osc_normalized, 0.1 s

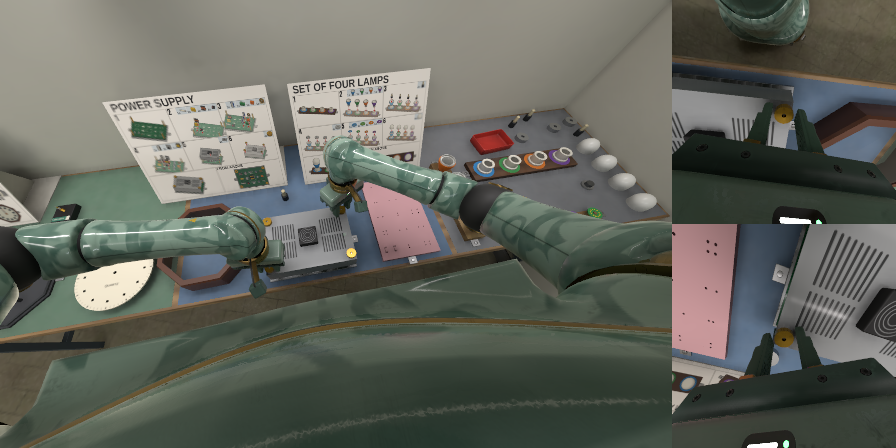R 425 -98 70, 0 0 -100, -50 87 0, 32. L 294 121 70, 0 1 -100, 13 99 1, 32. Base. Camera 101 -13 630, 44 -9 -89, -21 -98 0

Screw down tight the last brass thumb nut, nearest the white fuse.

[-0.002, 0.000, 0.000, 0.000, -0.001, 0.235, 0.42, 0.000, 0.000, 0.000, 0.001, 0.000, 0.231, 0.42, 0.000, 0.000, 0.000]
